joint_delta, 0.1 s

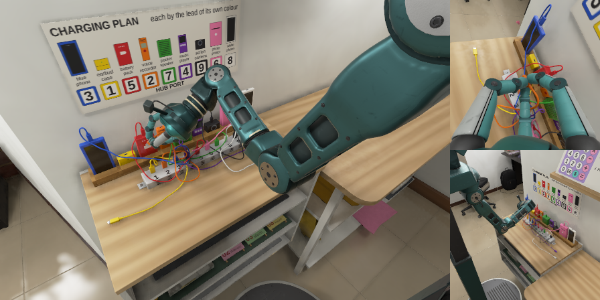R joints 1 17 96 63 -106 48, 538 164 172, 52 54 -67, 72 -70 0, 2, tips 0 -3 147, 11 6 152, -11 7 152. Torso joints 755. Base. Camera 10 283 592, 61 -42 -67, -55 -83 1

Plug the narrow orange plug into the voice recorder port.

R487531521384459447509t500510494i474485481m526484480 B500500500
